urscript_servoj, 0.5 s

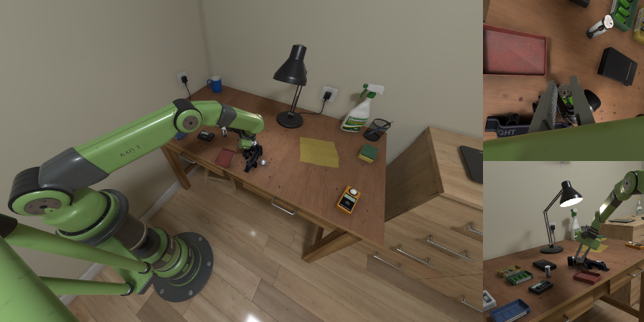R joints 25 76 48 16 71 -7, 567 -129 54, 23 46 -86, 78 44 44, 23. Camera 66 -441 631, 55 32 -77, 51 -86 0
servoj([0.4335, 1.3226, 0.8405, 0.2846, 1.2453, -0.1290])
rq_move(198)

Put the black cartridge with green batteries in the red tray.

servoj([0.4272, 1.2576, 0.9579, 0.3563, 1.1094, -0.1580])
rq_move(255)
